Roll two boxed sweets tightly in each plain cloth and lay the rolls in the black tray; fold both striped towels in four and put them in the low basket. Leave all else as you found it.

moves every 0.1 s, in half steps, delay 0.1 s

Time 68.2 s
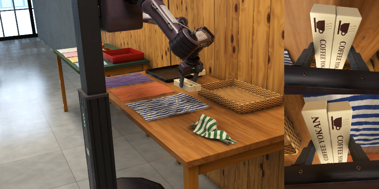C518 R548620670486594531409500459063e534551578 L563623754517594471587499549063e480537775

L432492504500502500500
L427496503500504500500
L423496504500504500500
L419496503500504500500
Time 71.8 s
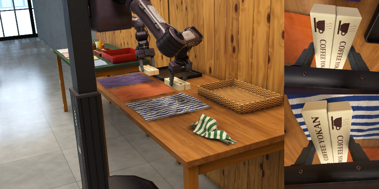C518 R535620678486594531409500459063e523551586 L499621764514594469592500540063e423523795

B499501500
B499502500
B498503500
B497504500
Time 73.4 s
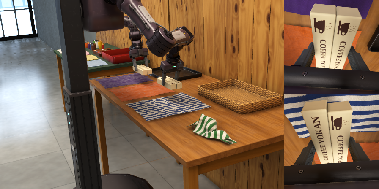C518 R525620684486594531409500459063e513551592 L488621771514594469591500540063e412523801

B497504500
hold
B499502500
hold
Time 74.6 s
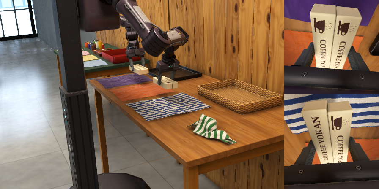C518 R520620687486594531409500458063e508551595 L483621774514594469591500541063e407523804

B494508500
B494508500
B495508501
B495508501
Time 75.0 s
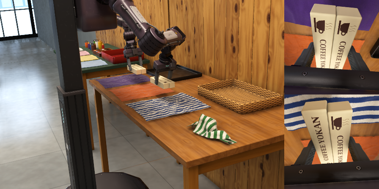C518 R517620690486594531409500458063e504551598 L480621776514594469591500541063e403523806

B495507500
B495507500
B496506500
B497504500
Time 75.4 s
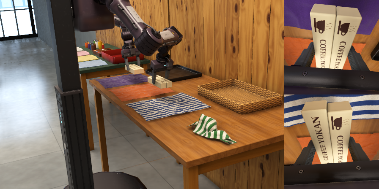C518 R513620692486594531409500458063e501551600 L476621778514594469591500541063e400523808

B498503500
hold
hold
B499501500
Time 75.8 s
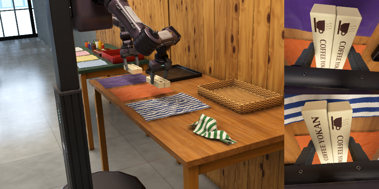C518 R511620693486594531409500458063e500551601 L474621779514594469591500541063e398523809

B499502500
B498503500
B497505501
B496506501
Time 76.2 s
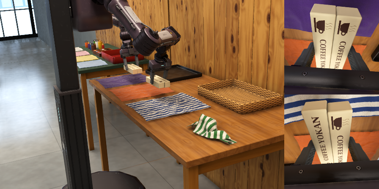C518 R511620693486594531409500458063e499551601 L474621780514594469591500541063e397523809

B496506500
B495507500
B494508500
B494508501
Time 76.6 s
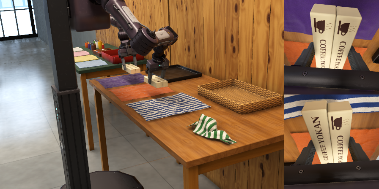C518 R508620695486594531409500458063e496551603 L471621781514594469591500541063e394523811

B495508501
B495508501
B494508500
B494508500
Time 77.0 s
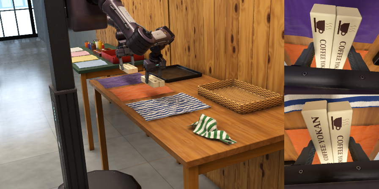C518 R504620697486594531409500458063e492551606 L467621784514594469591500541063e390523813

B495507500
B496506500
B497505500
B497505500
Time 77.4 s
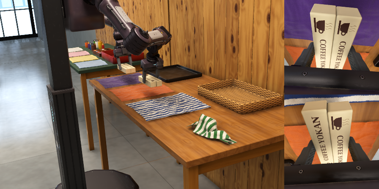C518 R501620700486594531409500458063e489551607 L463621786514594469591499541063e387523815

hold
B499502501
hold
B499501500
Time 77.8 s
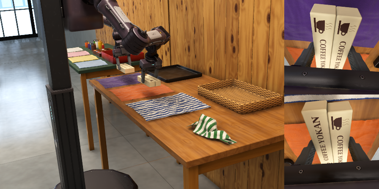C518 R499620701486594531409500458063e488551609 L462621787514594469591500541063e385523816

B498502500
B497504500
B497505500
B496506500
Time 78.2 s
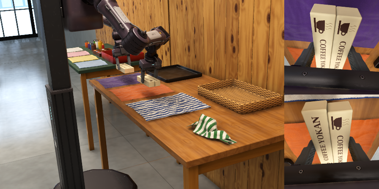C518 R498620701486594531409500458063e487551609 L461621787514594469591500541063e384523817

B495507500
B495507500
B495508501
B494508501
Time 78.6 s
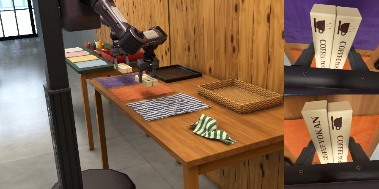C518 R495620703486594531409500458063e484551611 L457621789514594469591500541063e381523818

B494508500
B495508500
B495508501
B495507501
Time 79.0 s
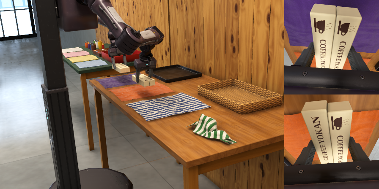C518 R492620705486594531409500458063e480551613 L454621791514594469591500541063e377523821

B496506500
B497505500
hold
B499502500
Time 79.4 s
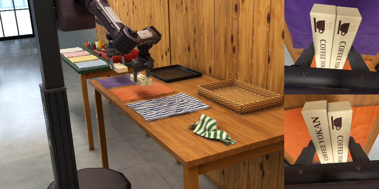C518 R488620707486594531409500457063e477551615 L450621793515594469591500542063e374523822

hold
hold
hold
R498498498 L498498498
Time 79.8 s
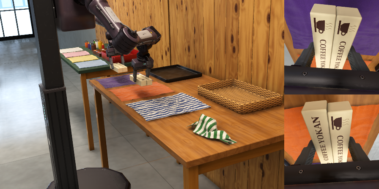C518 R488620708486594531409500457063e477551615 L450621794514594469591500542063e374523823

hold
hold
R499498496
hold
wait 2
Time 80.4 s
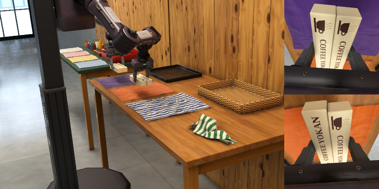C518 R488620708486594531409500457063e477551615 L450621794514594469591500542063e374523823

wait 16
R492504510 L495502497
R486512521500502500500 L493510497
R481516528 L492516499500502500500
R477516533500502500500 L492516501
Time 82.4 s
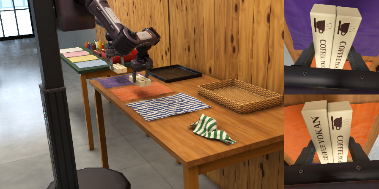C518 R487622710486594531409500458063e477553617 L450623793514594469591500542063e373524823

R476518535502502500500 L490516502500502500500
R476520535502502500500 L490518500
R477522531500502500500 L491520498500502500500
R479520528500502500500 L491520498
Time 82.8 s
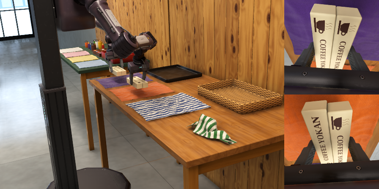C518 R482627718486594531409500459063e475557623 L448627794514594469592500540063e374525822

R482520524502502500500 L492518499500502498500
R487520519 L494518499
R490520512 L495518497
R491520508 L495520495
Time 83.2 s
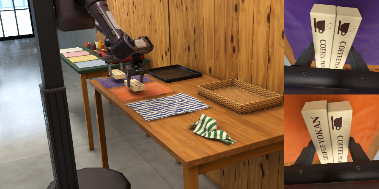C518 R478632724487594531408500460063e473560628 L447632794514594469592499539063e374527821

R492522503 L495520497
R494520503 L497520496
R496518503 L497518496
R496514503 L497514496
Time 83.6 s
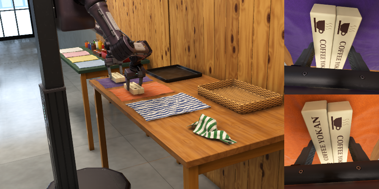C518 R477638726487594531408500460063e472562630 L446638794514594469592499539063e375530820

R496508499 L498506498
hold
hold
hold
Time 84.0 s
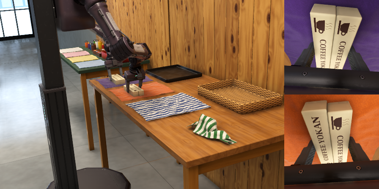C518 R476640726487594531408500460063e471562630 L446640794514594469592499539063e375531820

R500496498
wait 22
R500498498500500500519 L500496498500500500519
hold
hold
R499496496
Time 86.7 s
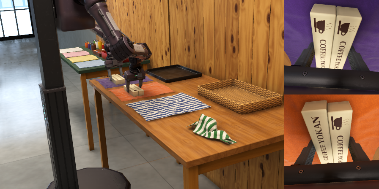C518 R476640726487594531408500460063e471562631 L446640794514594469592499539063e375531820

hold
hold
hold
hold
R501482494 L496482503
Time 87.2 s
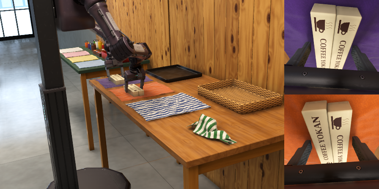C518 R476640726487594531408500460082e472562630 L446640794514594468592499539082e375531820

R502466489 L495466507
R504462487 L494462509
R504466487500500500497 L494466503500500500497
R501476482 L498474490
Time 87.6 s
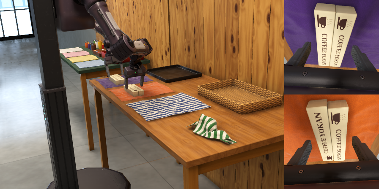C518 R477633725487594531408500460082e472561629 L445634796514594469592499539082e373527821

R498486478 L501482473
R493492471 L504486453
R486492466 L504488434500500500497
R481494463500500502497 L506490422
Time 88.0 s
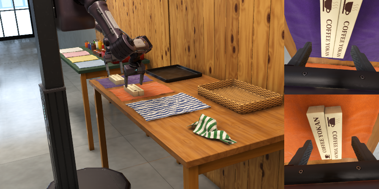C518 R477631720487594531408500460079e472559624 L445630790514594468592499539079e373526821

R481494463 L507492415500500500497
R481496465500500500497 L506494420
R484498466 L503496426502500500497
R484500470498500498497 L502500433504500501500
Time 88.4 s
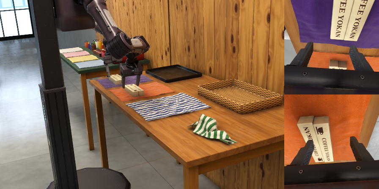C518 R472629712486594531408500461073e470556617 L447629771514594469592499539070e375531820

R483504473493500497500 L501502439507500503497
R485506474489500494497 L499506441511500506500
R485508474484500493500 L497510442516500507497
R483510475480500493497 L497512442518500509500
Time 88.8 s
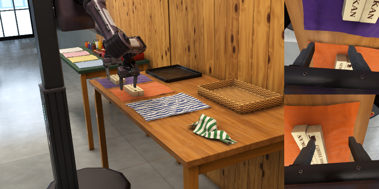C518 R470630707489596527408500461067e469555613 L448629759512596474592500539067e380539816

R483512475478500492500 L498514445520500509497
R485512476478500490497 L497514448522500510500e567550455
R486510480478500490500 L495514452522500510497e572548450
R487510482480500493497 L498512456520500509500e566542447
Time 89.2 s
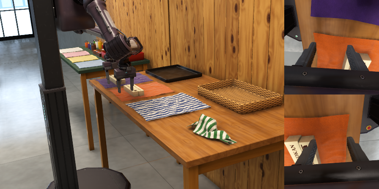C518 R466633701496599509408500461061e469558618 L447633746504599490592500539058e392550808

R489508484485500495500e507510529 L497508464515500505497e559528455
R492504491491500496497 L498504478509500502500e538512475
R497502496 L499502492504500501497
R498500498500500500497
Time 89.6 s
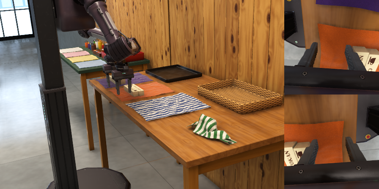C518 R465635698500600500408500461055e470561624 L448635740500600500592500539055e403556799

L498498502500500500497
R498498500500500500497
L498498500500500500497
R500500500500500500497
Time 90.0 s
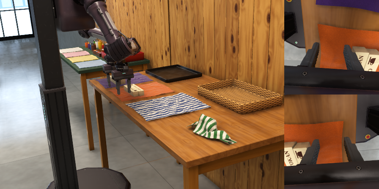C518 R464635698500600500408500461049e470561624 L447635740500600500592500539049e404557799

L498500498500500500497
R498498498500500498497
R498498500 L498500498500500500497
R498500500500500500497
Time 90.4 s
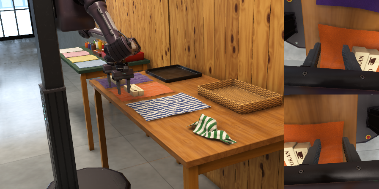C518 R465635698500600500408500461043e470561624 L447635740500600500592500539040e404557799

L498500500500500500497
R498498498500500500497
L498500500500500500497
R498500500500500500497
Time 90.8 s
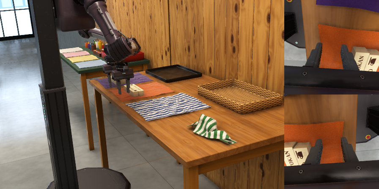C518 R465635698500600500408500461037e470561624 L447635740500600500592500539034e404557799

hold
R500502500 L498502500
R500508500 L498508500
R500514498 L500514500
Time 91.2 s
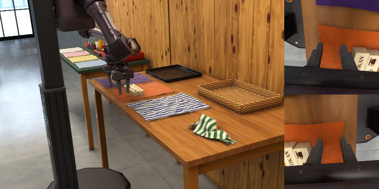C518 R465635698500600500408500461034e470561624 L447636740500600500592500539034e404557799

R498516498 L500516500
R498518498 L498516498
R498520498 L498518500
R498518500 L498518500
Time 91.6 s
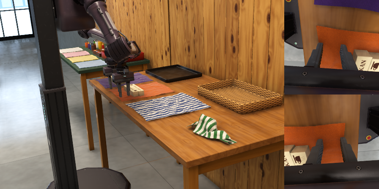C518 R465639698500600500408500461034e469561623 L448639740500600500592500539034e403557799

R500514500 L498516500
R500510500 L498510500
hold
hold
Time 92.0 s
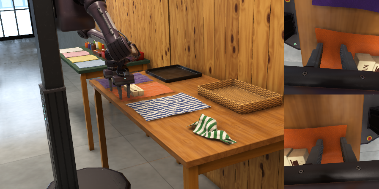C518 R465642698500600500408500461034e469560623 L448642740500600500592500539034e402557799

hold
hold
hold
R496500501
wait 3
R498502500 L500502498
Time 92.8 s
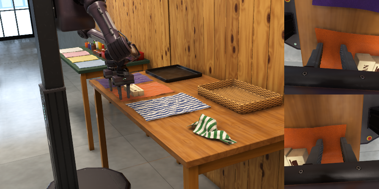C518 R465642698500600500408500461034e469560623 L447642740500600500592500539034e402557799

R498504500 L500504498
hold
hold
L498500500
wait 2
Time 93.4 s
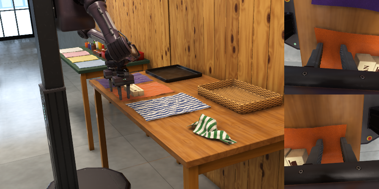C518 R465643698500600500408500461034e469560623 L448643740500600500592500539034e402557798

R500502498 L498502498
R500504498 L498504498
L498504500
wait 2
R498502500500500500497 L498504500500500500497
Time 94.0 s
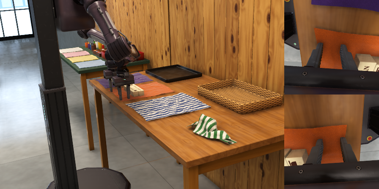C518 R465643698500600500408500461034e469560623 L448643740500600500592500539034e402557799

L498502500
hold
R498502498500500500497
L498502498500500500497
hold
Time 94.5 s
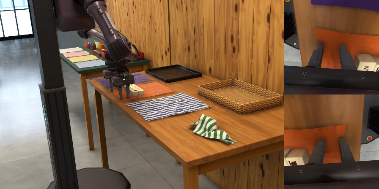C518 R465643698500600500408500461029e469560623 L448643740500600500592500539032e402557799

hold
hold
R500502500500500500497 L498502500500500500497
R502502500 L500502500
R502502500500500500497 L502502502500500500497
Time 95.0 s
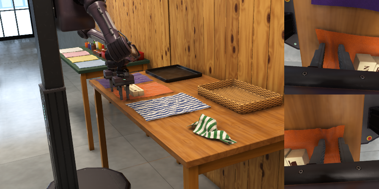C518 R465643699500600500408500461026e469560623 L448643740500600500592500539026e402557799

R504502501 L502502502
R504502501500500498497 L503502504500498500497
R504502501 L505502503
R502502502500500500497 L505502503502500498497
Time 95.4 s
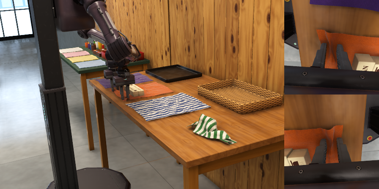C518 R466643699500600500408500461020e469560623 L448643740500600500592501539020e403557799

R504502501
R504502501500500500497 L502502502500500500497
R504502501 L505502503
R504502501500500498497 L505502503500500500497
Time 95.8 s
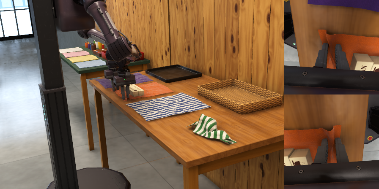C518 R466643699499600500408499460014e470561624 L449643740500600500592500539014e403557799

R504502501 L505502503
R504502501500502500497 L505502503502500500497
L505502503
R502502502500500500497 L504502501500498498497
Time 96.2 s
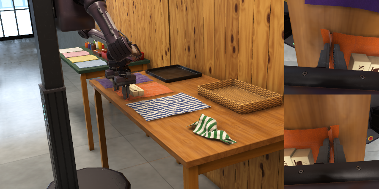C518 R467643699500600500408500461008e470561624 L450643741500600500592500539008e404557798

R504502501 L505502503
L503502504500500500500
hold
R500502500500500498497
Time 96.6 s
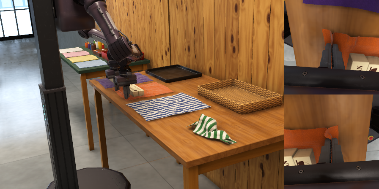C518 R468643700499600500408499461002e470561624 L451643741500600499592500539002e404557799

hold
hold
R502492502499500504507 L502494502498500502500
R505482503498500509500 L504484501497500507500
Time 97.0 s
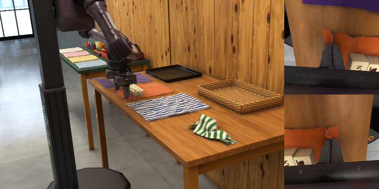C518 R468643700500600500408500461002e470561625 L451643741500600500592501539002e404557798

R505476505498500511500e531490527 L506478501496500511500
R505474503494500511500e559476532 L504476501496500513500e532490498
R508476501491500516500e566470539 L507478503495500515500e543482502
R511480504491500520500e571460542 L509480504491500518500e551478503
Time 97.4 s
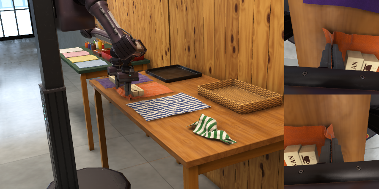C518 R469639701494600498408494461002e477559629 L452640742494600497592507539002e408556798

R513482506490500522500e571452546 L511482506490500522500e560470503
R515484505488500525500e564452549 L514484508490500524500e567460502
R515488505489500526500e552456551 L516488507491500526500e571458497
R515490505489500526500e545460555 L514490508489500526500e567460490
